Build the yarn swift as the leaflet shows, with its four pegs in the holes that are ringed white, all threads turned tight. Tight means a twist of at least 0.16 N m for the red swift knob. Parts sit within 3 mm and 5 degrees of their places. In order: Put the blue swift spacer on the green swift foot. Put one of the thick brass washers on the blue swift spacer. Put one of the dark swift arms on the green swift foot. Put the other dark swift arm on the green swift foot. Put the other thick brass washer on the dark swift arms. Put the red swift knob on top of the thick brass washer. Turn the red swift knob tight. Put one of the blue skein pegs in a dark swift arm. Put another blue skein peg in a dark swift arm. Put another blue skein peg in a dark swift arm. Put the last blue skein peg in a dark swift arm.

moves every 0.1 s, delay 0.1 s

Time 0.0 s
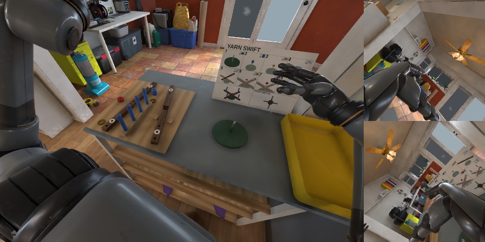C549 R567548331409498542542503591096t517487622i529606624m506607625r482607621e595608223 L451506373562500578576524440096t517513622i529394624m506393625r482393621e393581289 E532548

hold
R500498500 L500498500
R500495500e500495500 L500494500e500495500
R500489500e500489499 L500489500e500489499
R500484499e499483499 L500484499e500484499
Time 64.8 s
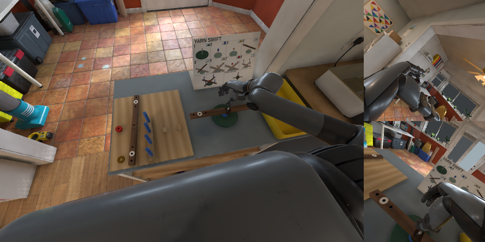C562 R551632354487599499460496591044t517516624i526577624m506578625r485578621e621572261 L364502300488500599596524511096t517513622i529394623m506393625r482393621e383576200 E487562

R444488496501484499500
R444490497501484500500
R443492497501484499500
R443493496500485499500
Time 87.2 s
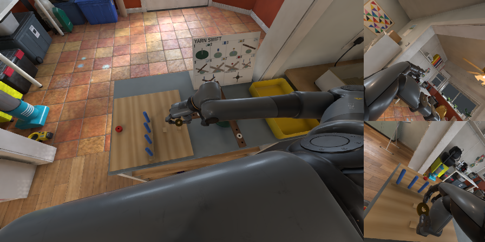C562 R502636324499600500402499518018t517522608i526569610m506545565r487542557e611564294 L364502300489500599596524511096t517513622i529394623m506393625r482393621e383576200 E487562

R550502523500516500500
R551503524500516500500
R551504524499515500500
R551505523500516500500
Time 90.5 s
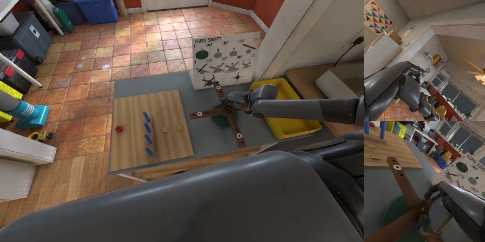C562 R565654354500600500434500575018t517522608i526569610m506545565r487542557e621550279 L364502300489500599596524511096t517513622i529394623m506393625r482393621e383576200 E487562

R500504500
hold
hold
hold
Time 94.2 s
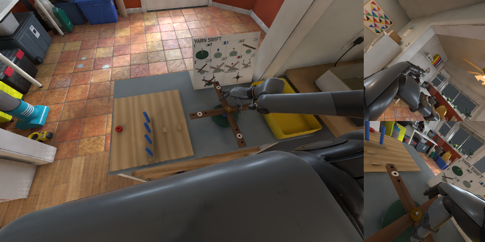C562 R565645354500600500434500575096t517489623i529606624m506605624r487540567e621542278 L364502300489500599596524511096t517513622i529394623m506393625r482393621e383576200 E487562

R482497497500497500500t500511501i499489501m500487501
R472495496500496500500t500511500i499488500m500487500
R461494494500495500500t500513500i499488500m500488500
R452493492500493500500i499489500m500490500
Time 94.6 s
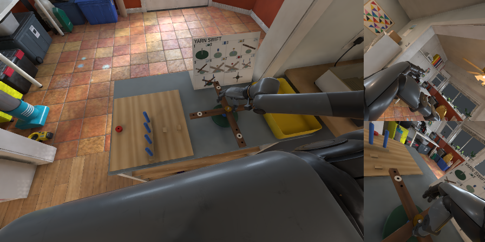C562 R558644353500600500431500573074t517502624i528593625m506592625r487540567e620544279 L364502300489500599596524511096t517513622i529394623m506393625r482393621e383576200 E487562

R446492491500492500500i500496500m500495500
R444492490500492500500t500501500m500499500
R445492491500492500500t500505500i500498500m500498500r500500499e489528518
R445493491500492501500t500501500m500499500r500500501e486528520
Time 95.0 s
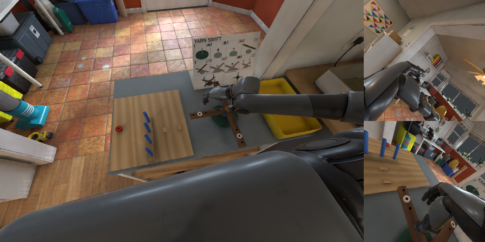C562 R536641349500600500424500565055t517512624i527584625m506583625r487540567e618555283 L364502300489500599596524511096t517513622i529394623m506393625r482393621e383576200 E487562

R445493491501493501500t500502500i500498500m500498500r500500499e482529522
R445494490500493500500t500498500i500499500r500500501
R445494491500492500500
R444494491500492500500
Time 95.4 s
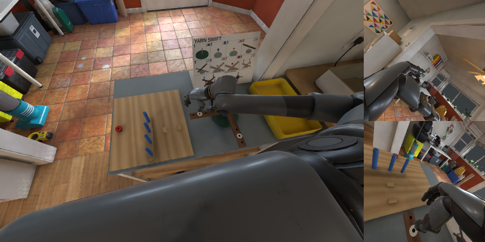C562 R513638345500600500417500556052t517513624i527582625m506581625r487540566e611567293 L364502300489500599596524511096t517513622i529394623m506393625r482393621e382576200 E487562

R444495491500492500500
R444495491500492501500
R444496490500493501500
R444497490501493500500
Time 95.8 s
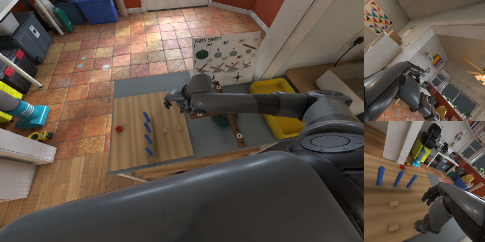C562 R488636341500600500411500545053t517512624i527582625m506581625r487540567e596578304 L364502300488500599596524511096t517513622i529394623m506393625r482393621e383576200 E487562

R444498490501492500500
R444499491500492501500
R445500491500493501500
R444502490500493501500e449503513
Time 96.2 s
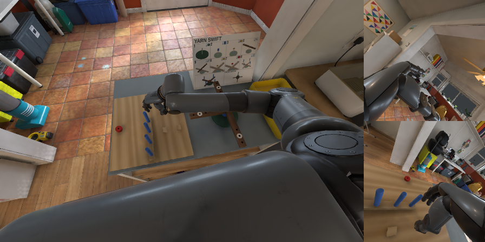C562 R461636337500600500406500534053t517512624i527582625m506581625r487540567e570586314 L364502300488500599596524511096t517513622i529394623m506393625r482393621e383576200 E487562

R445504491500492501500
R445505491500492501500
R445509491500493501500
R445513491501493501500
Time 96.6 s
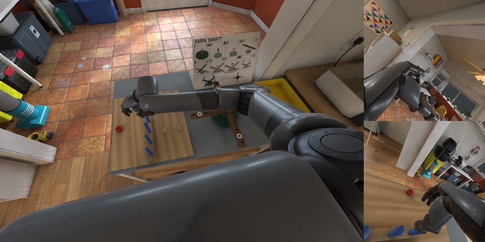C562 R437638332500600499403500523053t517512624i527582625m506581625r487540567e547586317 L364502300488500599596524511096t517513622i529394623m506393625r482393621e383577199 E487562

R448520491501492501500
R453526492500492501500
R464530494500494501500
R476531497501495501500
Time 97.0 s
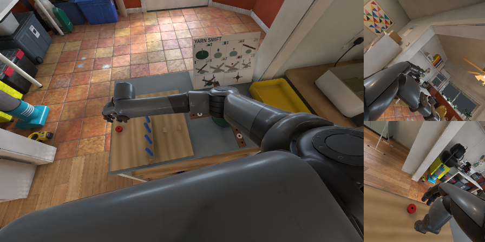C562 R418646329500600499401500512053t517512624i527582625m506581625r487540567e530585313 L364502300488500599596524511096t517513622i529394623m506393625r482393621e383576200 E487562

R488527499501496501500
R496520501
R500512501500499501500
hold
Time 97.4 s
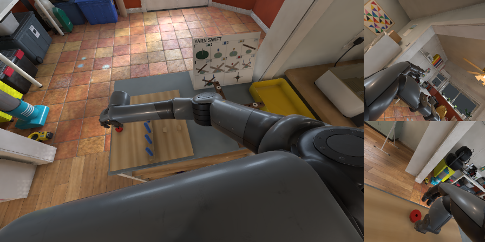C562 R411657328500600500400500506053t517512624i527582625m506581625r487540567e519587307 L364502300488500599596524511096t517513622i529394623m506393625r482393621e383577200 E487562

hold
R500501501t500501500
R499506501t500505500i500495500m500495500e497497500
R498511501e493496499
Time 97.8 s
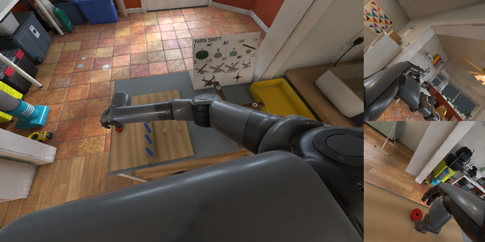C562 R411658328500600500400500506052t517512624i527581625m506581625r487540567e518586307 L364502300489500599596524511096t517513622i529394623m506393625r482393621e383577200 E487562

R499518501t500501500i500499500m500499500e490497496
R500523500t500506499i500498499m500498499r500500499e488498494
R500521500t500501500i500497500m500498500e489498494
R500514501t500504500i500495500m500495500e492499495
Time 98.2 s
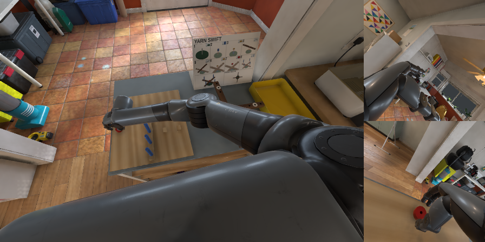C562 R410666328500600500400500506043t517518623i526577624m506577624r487540567e514585305 L364502300489500599596524511096t517513622i529394623m506393625r482393621e383577200 E487562

R500507500t500503500i500496500e495498498
R500503500t500504500i500495500m500495500e497497500
R501502500t500504500i500495500m500495500
Rt500504500i500495500m500495500
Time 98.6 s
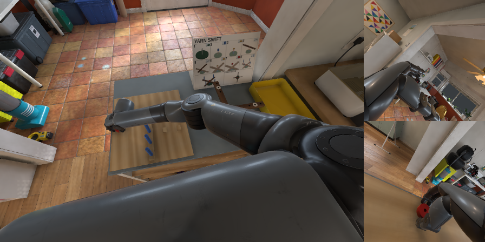C562 R410669329500600500400500506036t517519623i526572625m506572624r487540566e512584305 L364502300489500599596524511096t517513622i529394623m506393625r482393621e382576200 E487562

Rt500504500i500495500m500495500
Rt500501500i500499500m500499500
Rt501509499i500497499m500497499r500500499
R500498500t502517496i500494498m500494497r500500497e499496499 L500495501e500495500
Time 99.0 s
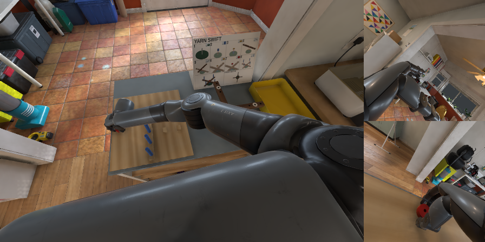C562 R410669328500600500400500506033t516519624i525569625m506568625r487540566e512584305 L364502300489500599596524511096t517513622i529394623m506393625r482393621e383576200 E487562

R500490500t502522495i499491498m500492497e499488499 L500488501e500487500
R500480500t502520495r500500497e501481500 L500480500e500480500
R500474500i499489498m500490497r500500497e503477502 L500474499e499476501
R501472500e503476504 L501472499e497474502
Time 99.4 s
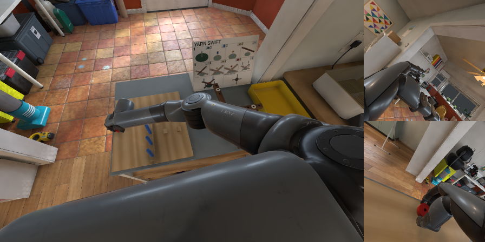C562 R410668328500600500400500506029t517523623i525569625m506568624r487540562e513584305 L364501300489500599596524511096t517513622i529394623m506393625r482393621e382576200 E487562

R501475500t501519496r500500497e502478502 L501476500e499477501
R501478500r500500497e501478500 L500478500e500478500
R500480499e499478499 L500480500e501479499
R500484500e496479496 L500484500e503482498
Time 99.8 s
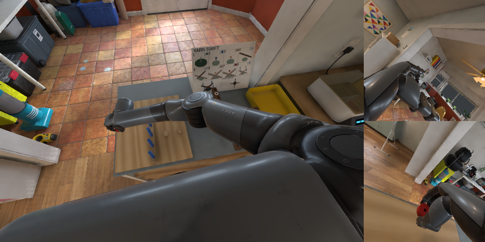C562 R410668328500600500400500506029t516522624i525568625m506568624r487540559e513584305 L364501300489500599596524511096t517513622i529394623m506393625r482393621e382575200 E487562

R500492500t502520495i499490497m500491497r500501498e496488496 L500492499e503491498
hold
hold
Rr500502499
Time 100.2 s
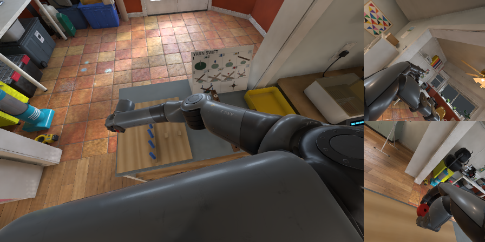C562 R410670328500600500400500506029t516522623i525568625m506568624r487541557e512584304 L364502300488500599596524511096t517513622i529394623m506393625r482393621e383577200 E487562

R500499500 L501499501
hold
R501495500
R502489500500498500500e506493510
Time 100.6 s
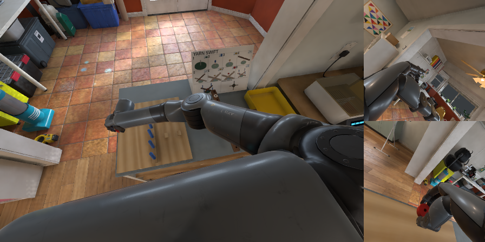C562 R410669328500600500400500506029t516522623i525568625m506568624r486543556e513584305 L364502300489500599596524511096t517513622i529394623m506393625r482393621e383576200 E487562

R509482502500496500500e516488519
R518476503500494500500
R532474505500492500500
R544475506499491500500
